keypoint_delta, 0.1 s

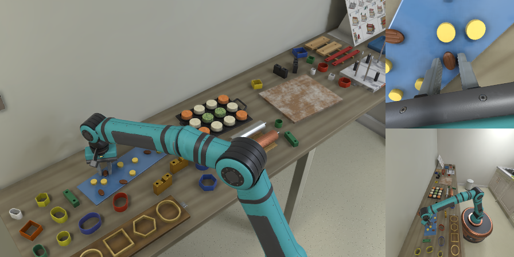R -333 1158 1035, 0 100 0, -99 0 -16, 26. Camera 1181, 0 67 74, 100 0 0

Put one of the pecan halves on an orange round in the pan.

R500500501492501498509501501
